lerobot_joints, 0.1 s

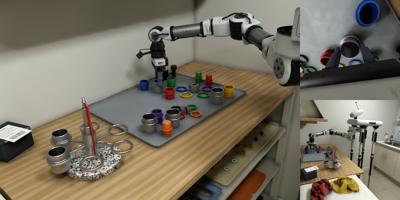R joints 43 100 -102 71 -76 82 -26, 858 -93 59, -1 1 -100, 79 -62 -1, 50. Torso joints 668. Base. Camera 9 853 541, 63 -65 -41, -73 -68 -5
{"j1.pos": 43.3, "j2.pos": 100.0, "j3.pos": -102.1, "j4.pos": 71.0, "j5.pos": -75.9, "j6.pos": 82.2, "j7.pos": -26.2, "grip.pos": 46, "t1.pos": 668.3, "forward.pos": 0.0, "left.pos": 0.0, "turn_left.pos": 0.0}

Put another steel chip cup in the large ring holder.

{"j1.pos": 43.3, "j2.pos": 100.5, "j3.pos": -101.8, "j4.pos": 71.1, "j5.pos": -75.6, "j6.pos": 82.6, "j7.pos": -26.0, "grip.pos": 36, "t1.pos": 668.4, "forward.pos": 0.0, "left.pos": 0.0, "turn_left.pos": 0.0}
